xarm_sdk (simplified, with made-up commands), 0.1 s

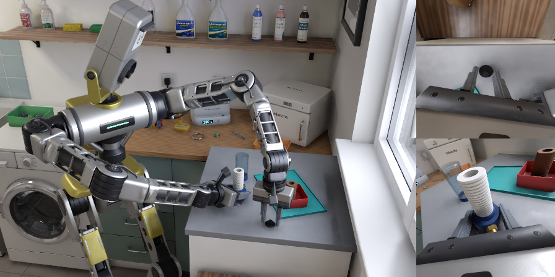R 342 310 22, -20 90 -39, 98 22 0, 58. L 524 290 25, 0 0 -100, -85 -52 0, 33. Base. Camera 1247 -472 851, -72 52 -46, 59 81 0
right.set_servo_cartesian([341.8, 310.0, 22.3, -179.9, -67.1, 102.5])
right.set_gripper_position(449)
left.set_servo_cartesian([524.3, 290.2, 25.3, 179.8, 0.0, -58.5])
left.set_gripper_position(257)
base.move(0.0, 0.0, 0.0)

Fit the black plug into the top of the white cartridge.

right.set_servo_cartesian([341.4, 310.5, 22.4, -179.9, -67.0, 102.5])
right.set_gripper_position(348)
left.set_servo_cartesian([524.1, 290.4, 25.6, 179.8, 0.0, -58.5])
left.set_gripper_position(37)
